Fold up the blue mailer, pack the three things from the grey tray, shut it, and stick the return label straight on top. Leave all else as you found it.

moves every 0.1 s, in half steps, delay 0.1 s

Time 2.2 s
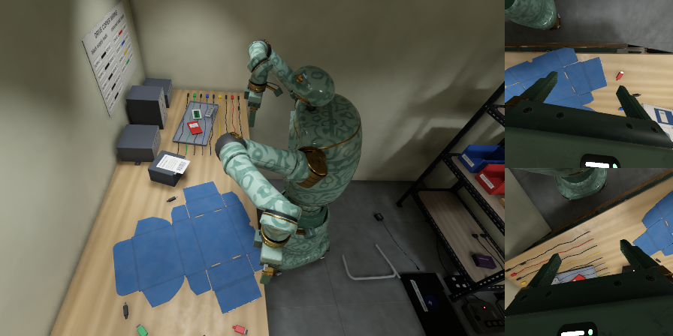C547 R516655471499600500485500401110e520616541 L526669325500600500487500401110e496627390

hold
B500502504
B499508514
B497515528
L503502494 B495522541
R503498494 B494529552
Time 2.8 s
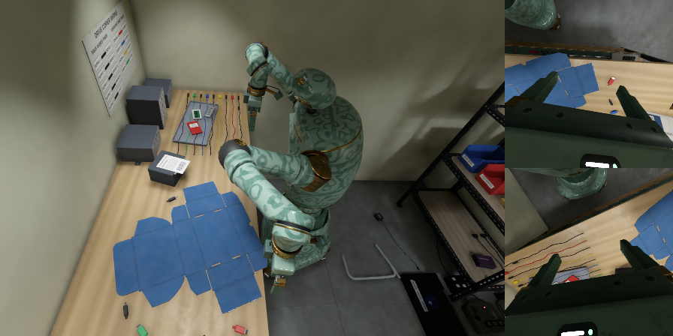C547 R515655461499600499492499400110e517616534 L535668316500600500493500400110e499627381

B493534562
B492537569
B491538572
L503500500 B490539573
B491539571
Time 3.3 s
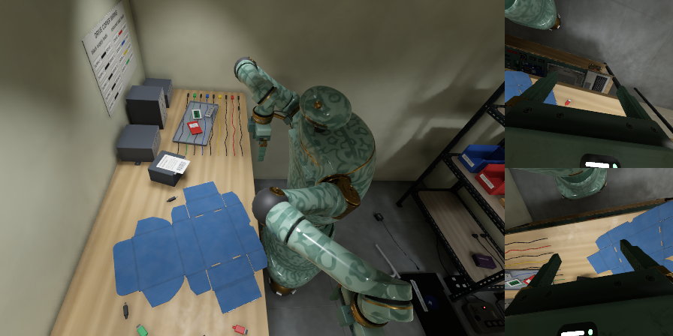C547 R521655419499600500517500401110e504616493 L576669284500600500518500402110e524627341

B492536565
R500500503 B493531558
B495526548
B496519536
B497512522
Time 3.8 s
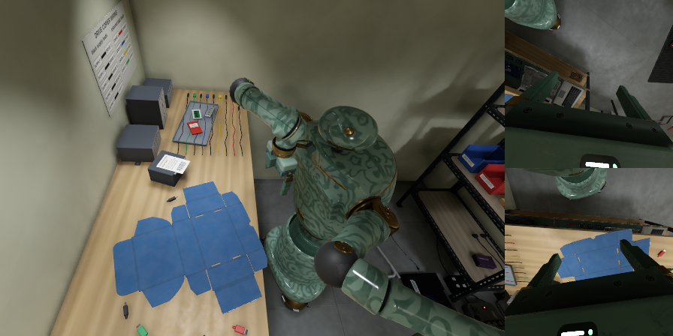C547 R535655383499600500539500408110e502616446 L620669264500600500540501408110e560627304

hold
hold
hold
hold
hold
